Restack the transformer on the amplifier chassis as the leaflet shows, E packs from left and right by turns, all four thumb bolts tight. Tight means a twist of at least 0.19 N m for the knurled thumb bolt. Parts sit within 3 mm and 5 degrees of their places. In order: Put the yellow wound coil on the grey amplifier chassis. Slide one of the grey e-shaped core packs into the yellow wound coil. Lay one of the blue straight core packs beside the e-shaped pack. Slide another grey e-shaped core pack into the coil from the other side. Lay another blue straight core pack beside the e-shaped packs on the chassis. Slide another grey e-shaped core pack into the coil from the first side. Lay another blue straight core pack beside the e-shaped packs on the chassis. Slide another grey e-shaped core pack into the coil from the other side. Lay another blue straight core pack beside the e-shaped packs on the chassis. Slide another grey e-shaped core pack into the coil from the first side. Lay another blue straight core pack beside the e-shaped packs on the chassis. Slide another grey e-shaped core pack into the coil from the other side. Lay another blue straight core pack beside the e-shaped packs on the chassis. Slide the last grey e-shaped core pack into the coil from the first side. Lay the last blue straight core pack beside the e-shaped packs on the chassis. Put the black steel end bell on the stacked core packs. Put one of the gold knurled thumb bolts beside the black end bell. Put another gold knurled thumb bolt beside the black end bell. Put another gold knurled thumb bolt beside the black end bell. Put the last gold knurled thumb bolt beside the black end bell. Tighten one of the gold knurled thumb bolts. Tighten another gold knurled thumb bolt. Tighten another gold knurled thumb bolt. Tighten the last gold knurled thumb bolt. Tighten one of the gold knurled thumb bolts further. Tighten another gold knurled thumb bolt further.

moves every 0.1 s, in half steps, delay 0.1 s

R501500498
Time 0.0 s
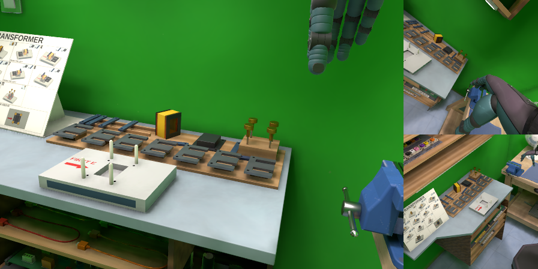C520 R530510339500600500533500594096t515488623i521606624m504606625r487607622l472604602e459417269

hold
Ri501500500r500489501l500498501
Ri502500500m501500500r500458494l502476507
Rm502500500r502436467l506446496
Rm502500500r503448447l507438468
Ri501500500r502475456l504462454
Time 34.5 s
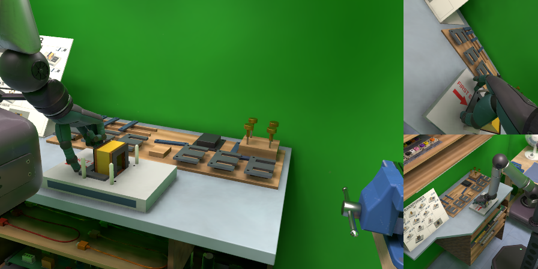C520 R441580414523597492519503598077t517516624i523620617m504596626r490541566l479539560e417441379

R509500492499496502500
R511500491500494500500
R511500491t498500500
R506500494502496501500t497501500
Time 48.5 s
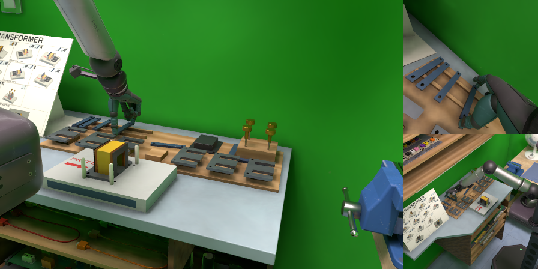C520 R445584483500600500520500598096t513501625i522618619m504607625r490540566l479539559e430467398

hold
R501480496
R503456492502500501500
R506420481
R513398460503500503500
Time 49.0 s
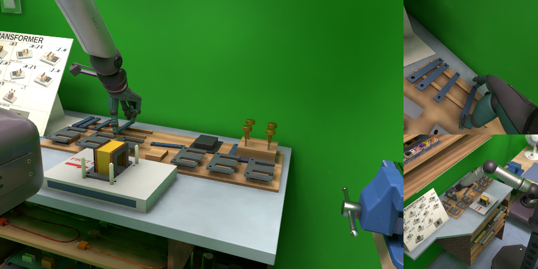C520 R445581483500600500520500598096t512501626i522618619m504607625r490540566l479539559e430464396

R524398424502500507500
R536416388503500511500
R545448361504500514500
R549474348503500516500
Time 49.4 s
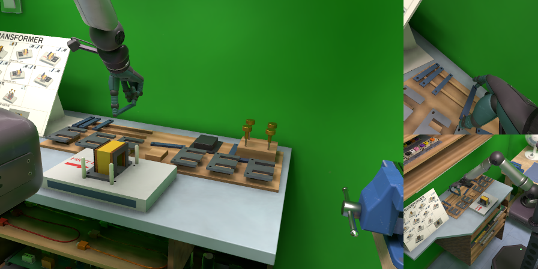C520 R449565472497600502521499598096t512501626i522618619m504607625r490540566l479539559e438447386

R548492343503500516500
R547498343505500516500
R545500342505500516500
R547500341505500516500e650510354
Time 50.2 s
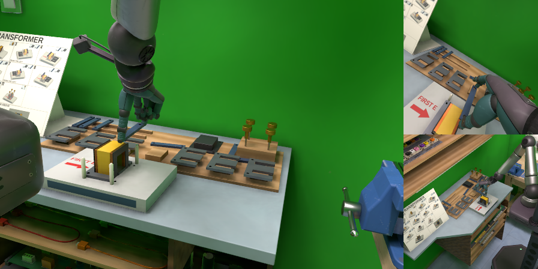C520 R465563417479597508522497598096t512501626i522618619m504607625r490540566l479539559e490441340

R515572448e573582459
R506560475e546566490
R503536491e522536503
R499516496
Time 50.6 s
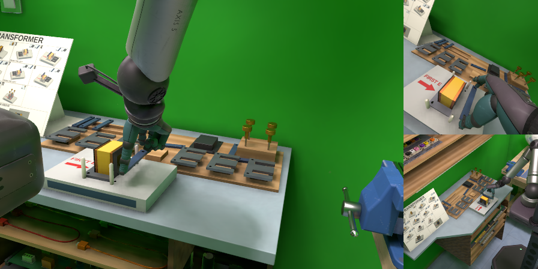C520 R468574405474596510523496597096t512501626i522618619m504607625r490540566l479539559e505454329

hold
hold
hold
hold
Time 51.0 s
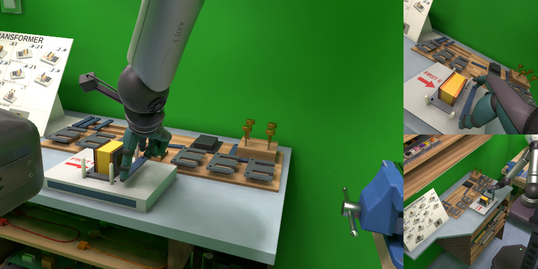C520 R469576405474596509523497597096t512501626i522618619m504607625r490540566l479539559e506456329

hold
R498498499
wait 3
Rt500512501i501505497
hold
Rt499512501i501505497
Ri501505497
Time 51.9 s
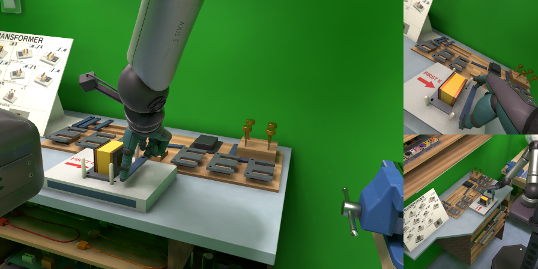C520 R468576405474596509523497597096t512501626i523621617m504607625r490540566l479539559e505456330

Rt498512501i501505497
Ri501505497
hold
hold
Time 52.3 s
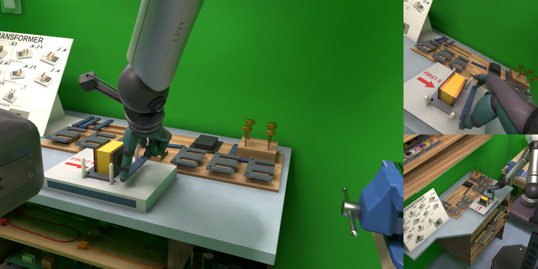C520 R468576405474596509523497597096t511501626i524626614m504607625r490540566l479539559e505456330

hold
R489506501500502500500
R482510504498504499500
R477512505
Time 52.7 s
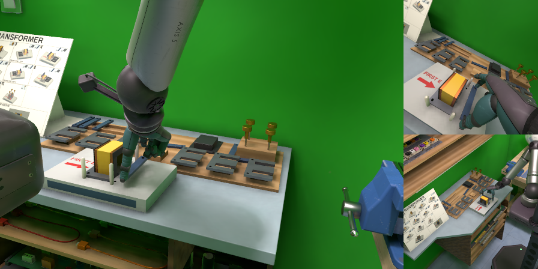C520 R468577405474596509523497597096t511501626i524628612m504607625r490540566l479539559e505456330

R482510504
R487508500
R492504499
R494502498
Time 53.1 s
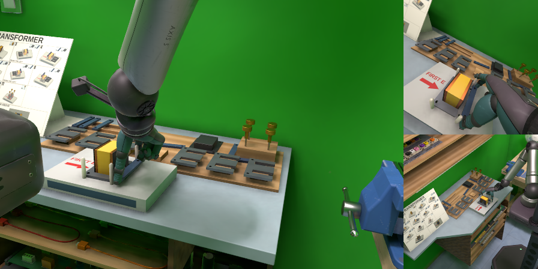C520 R465579406474596509524498597096t511501626i524629612m504607625r490540566l479539559e505457336

Rt501512501i500503497
Rt502512501i500504496
Ri500504496
Ri500501499
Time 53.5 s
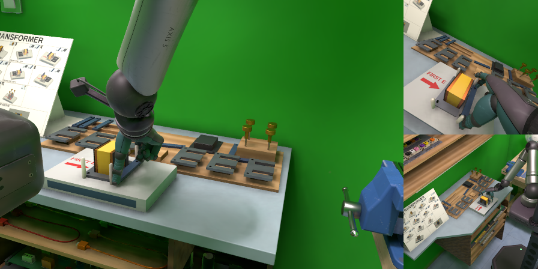C520 R465579406474596509524498597096t512501626i524632609m504607625r490540566l479539559e505457336

Rt504494499i500498502m500508499
Rt507489499m500511498
Rt509486497m500513496
Rt509487497m500506498
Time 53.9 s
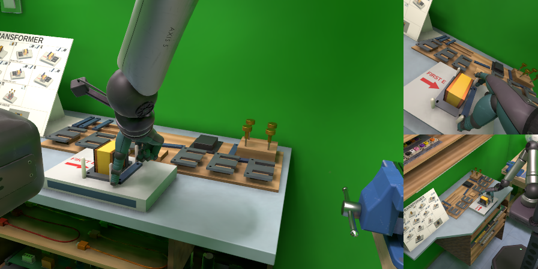C520 R465579406474596509524498597096t516495625i524631610m504615624r490540566l479539559e505457336

Rt501496499m500499500
Rt496500500m500496502
Rt494502500
Rt496501500m500498501
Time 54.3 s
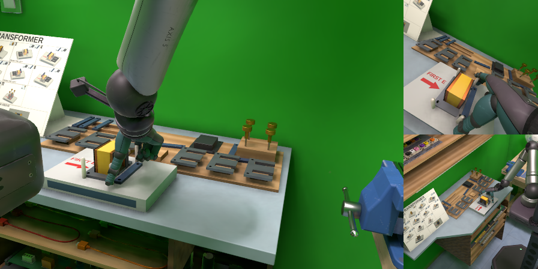C520 R465579406474596509524498597096t518487623i524630610m504616624r490540566l479539559e505457336

Rt498500500
hold
Rt500499500
hold
hold
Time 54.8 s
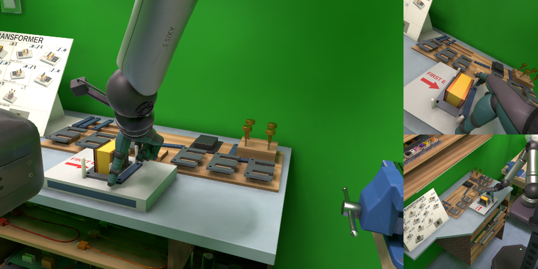C520 R465579406474596509524498597096t515487623i524630610m504615624r490540566l479539559e505457336

hold
R510500495499498496500
R520500492499496491500
R522500492497492484500
R515498492498490480500
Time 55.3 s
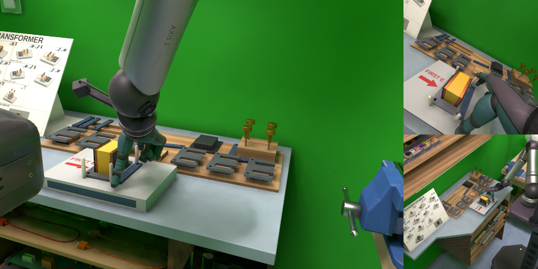C520 R467579405477597508523498597096t515487623i524630610m504615624r490540566l479539559e504457336

R508498496498492482500
hold
hold
hold
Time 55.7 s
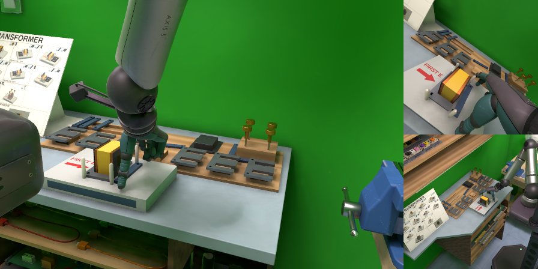C520 R469579405486599506518497598096t515487623i524630610m504615624r490540566l479539559e501453340

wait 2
Rt499510501m500488502
Rt498514502m500487503
Rt499515502m500488502
Rt501517500m500492500
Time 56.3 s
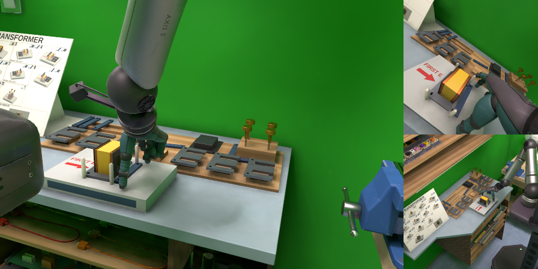C520 R469579405486599505518497598096t514495624i524630610m504606626r490540566l479539559e501453340

hold
Rm500495499
hold
hold
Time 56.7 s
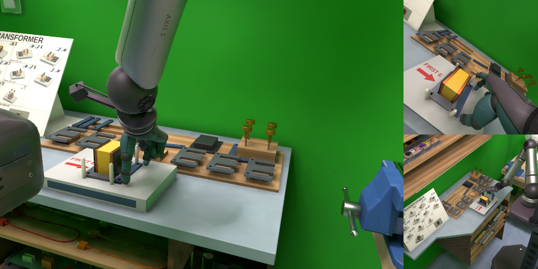C520 R469579405486599505518497598087t515512624i524630610m504598626r490540566l479539559e501453340

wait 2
R494500498
R489500501502500501500
R485500501
R485498501
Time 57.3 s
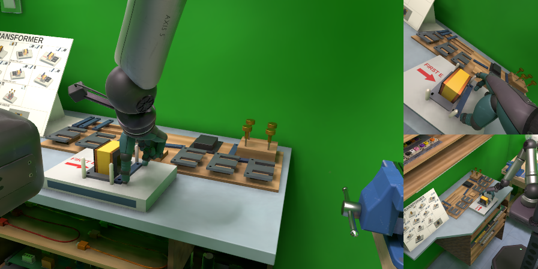C520 R468579405485599506518497598086t515513624i524630610m504596626r490540566l479539559e501453341

R487498502
R489500501
Ri500498502
R496500499i500496503
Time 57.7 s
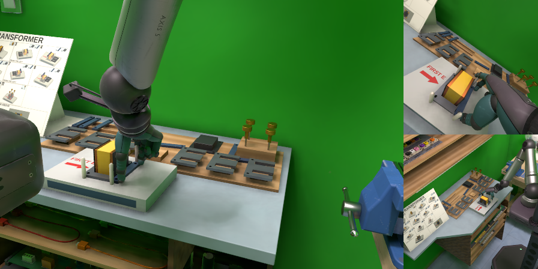C520 R466579406485599506518496598086t515513624i524631610m504596626r490540566l479539559e500453342

Rt500497501
Rt500499501i500495504
Rt500498501i500497502
R499496496t500497501i500499502
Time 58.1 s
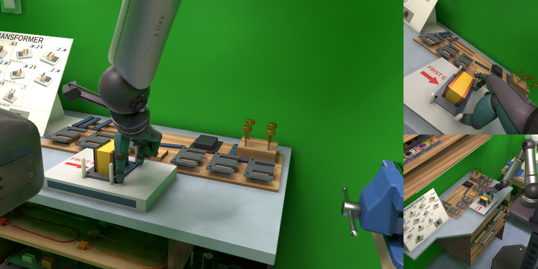C520 R466579406485599506518496598087t515511625i524630611m504596626r490540566l479539559e500453343

R507482492t500496500i499498501
R522464492t500499500i499503498
R559458507498502493500t500502499i499503497
R595466524494504485500t500504499i500502498
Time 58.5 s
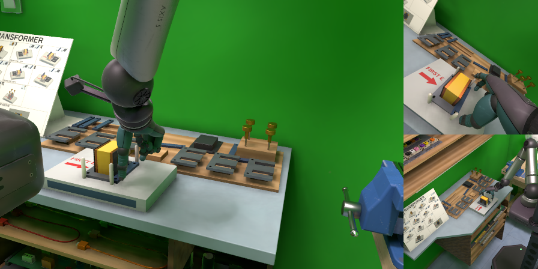C520 R468575405485599506518497598090t515508625i524630610m504596626r490540566l479539559e499450340

R628482541492506478500i501500500
R642492548491506476500
R650496548490508473500i500499501
R653498547490508473500
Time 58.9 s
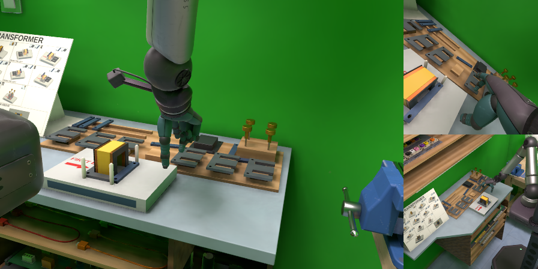C520 R491573412498600502521499598087t515512624i525631610m504596626r490540566l479539559e494444340

R653496547490508473500
R651498547492506474500
R639502545492506474500
R622508539493506477500
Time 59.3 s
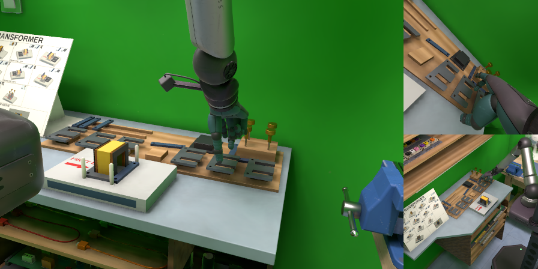C520 R519572421513599495526501597086t515512624i524630610m504596626r490540566l479539559e491446350

R583522528495504484500
R546532513497502491500
R516526503
R504512499
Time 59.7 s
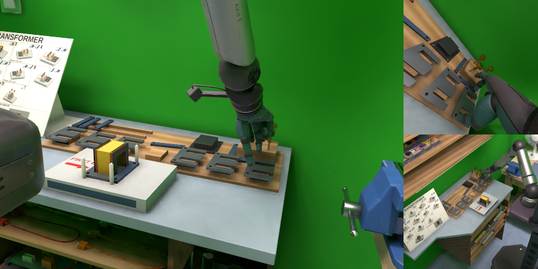C520 R534577425522597491528502596086t515512624i524630610m504596626r490540566l479539559e491452359

R499502497
hold
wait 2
Rt500503500i499495504m500509500
Rt501490500m500513498
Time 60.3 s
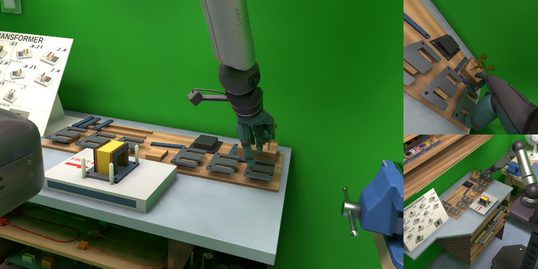C520 R534578425522597492528502596086t515512624i524630610m504596626r490540566l479539559e491453360

Ri499495504m500512499
Ri499493504m500509499
Rt500493500i499492505m500506500
Rt500494500i499492505
